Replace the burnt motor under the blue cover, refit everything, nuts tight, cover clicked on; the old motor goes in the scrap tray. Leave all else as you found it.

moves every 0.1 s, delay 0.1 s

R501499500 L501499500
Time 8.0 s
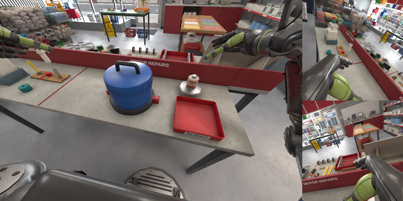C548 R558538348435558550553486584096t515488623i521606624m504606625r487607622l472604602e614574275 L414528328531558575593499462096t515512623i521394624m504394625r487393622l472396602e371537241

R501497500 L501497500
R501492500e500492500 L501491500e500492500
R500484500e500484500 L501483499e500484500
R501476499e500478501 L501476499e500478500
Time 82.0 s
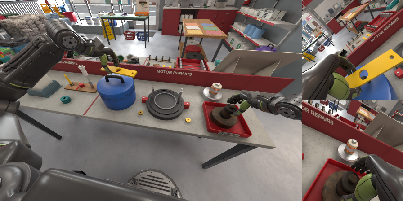C548 R605604330483597515529490595073t515503624i521591626m504591626r488591622l472592608e635558228 L451568365510599512467515407034t515479624i524430626m507429625r490457556l478458551e385558292

R500461508
R500467518
R501478533501499501500e496498533
R502490545502499501500e493499540
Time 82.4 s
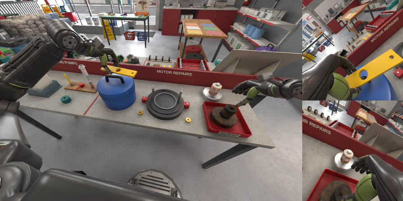C548 R605588334483597515529490595072t515503624i521590626m504591626r488591622l472592608e634557233 L451568366510599512467515407034t515479624i524430626m507429625r490457556l478458551e385558293

R502498551502499500500e489502545
R502501551502499500500e486504545
R502501550503499500500e484504542
R503501547503499500500e482503540
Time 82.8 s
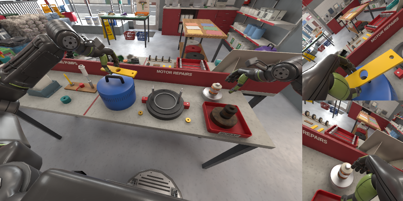C548 R606587358481597517527489596072t515503624i521590626m504591626r488591622l472592608e630557251 L451569365510599512467515407034t515479624i524430626m507429625r490457556l478458551e385558292

R502500538e483501533
R501500526502500500500
R501500513
R501500503
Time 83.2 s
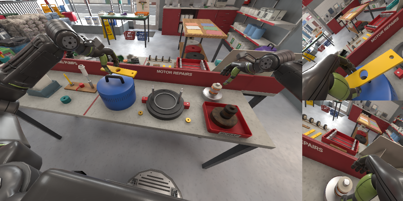C548 R607587372480596519526487596072t515503624i521590626m504591626r488591622l472592608e623558265 L451569365510599512467515407034t515479624i524430626m507429625r490457556l478458551e385558292

hold
hold
hold
hold
R501500499
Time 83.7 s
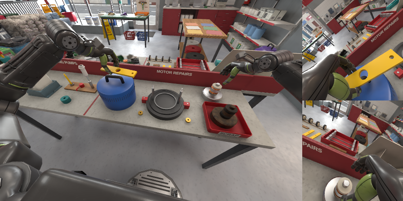C548 R607587373481596520526486595072t515503624i521590626m504591626r488591622l472592608e623558266 L451568365510599512467515407034t515479624i524430626m507429625r490457556l478458551e385558292

hold
hold
hold
R500506504
